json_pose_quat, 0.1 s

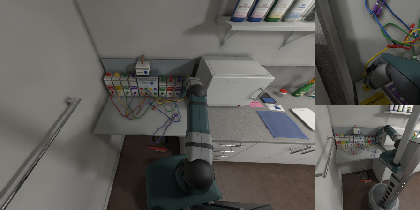R 725 -252 907, 37 -62 -69, -12 71 -70, 0, tips 12 39 123, 15 63 125, 7 45 63. Base. Head -10 49. Camera 17 160 1661, 64 -11 -76, -17 -99 0
{"arm": {"position": [0.725, -0.252, 0.907], "rotation": [0.152, -0.124, 0.911, -0.362], "gripper": 0.000, "thumb": [0.012, 0.039, 0.123], "index": [0.015, 0.063, 0.125], "middle": [0.007, 0.045, 0.063]}, "base": [0.000, 0.000, 0.000], "head": [-0.169, 0.861]}

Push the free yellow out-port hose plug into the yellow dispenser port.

{"arm": {"position": [0.724, -0.252, 0.908], "rotation": [0.165, -0.122, 0.906, -0.370], "thumb": [0.016, 0.064, 0.112], "index": [0.021, 0.034, 0.112]}, "head": [-0.171, 0.861]}
